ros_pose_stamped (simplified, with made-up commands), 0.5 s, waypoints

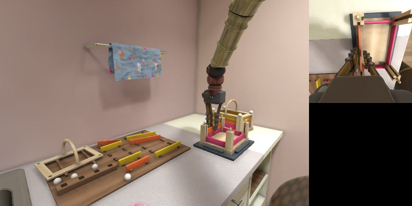R 562 -398 85, -1 1 -100, -100 -9 0, 18. Base. Camera 115 313 351, 78 -60 -18, -61 -79 -1
pose: {position: {x: 0.5623, y: -0.3983, z: 0.0853}, orientation: {x: -0.739, y: 0.674, z: 0.004, w: 0.000}}
gripper: {position: 0.0180}
base: {forward: 0.0000, left: 0.0000, turn_left: 0.000}

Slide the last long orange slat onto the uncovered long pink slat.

pose: {position: {x: 0.5798, y: -0.3735, z: 0.1408}, orientation: {x: -0.739, y: 0.674, z: -0.004, w: 0.002}}
gripper: {position: 0.0171}
base: {forward: 0.0008, left: 0.0000, turn_left: 0.000}
